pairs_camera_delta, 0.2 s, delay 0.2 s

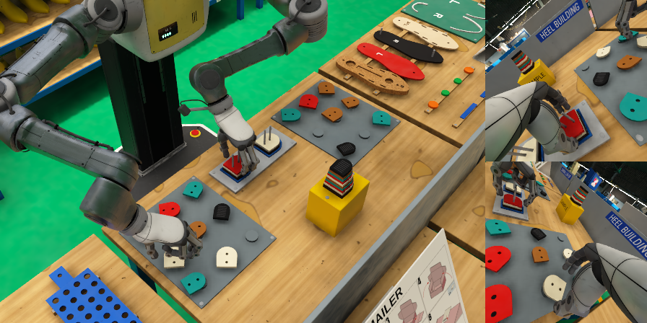R -156 201 1149, 0 67 74, 100 -5 5, 63, tips 12 11 134, 26 91 135, 7 90 135, -11 44 71. L -18 0 1339, 0 67 74, -73 -50 46, 57, tips 13 -14 134, 26 -87 136, 7 -87 136, -11 -47 61. Base. Camera 1837, 0 -67 -74

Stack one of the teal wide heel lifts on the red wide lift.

R: position x=+0 y=+0 z=+0 grip=+1 thumb thumb_x=+0 thumb_y=+0 thumb_z=+0 index index_x=+0 index_y=+0 index_z=+0 middle middle_x=+0 middle_y=+0 middle_z=+0 ring ring_x=+0 ring_y=+0 ring_z=+0 | L: position x=+36 y=-51 z=-31 rotation rx=+0.0 ry=-3.1 rz=-3.3 grip=+11 thumb thumb_x=-1 thumb_y=+5 thumb_z=+0 index index_x=+0 index_y=-6 index_z=+0 middle middle_x=+0 middle_y=-5 middle_z=+0 ring ring_x=+0 ring_y=+3 ring_z=+9 | base forward=+0 left=+0 turn_left=+0.0
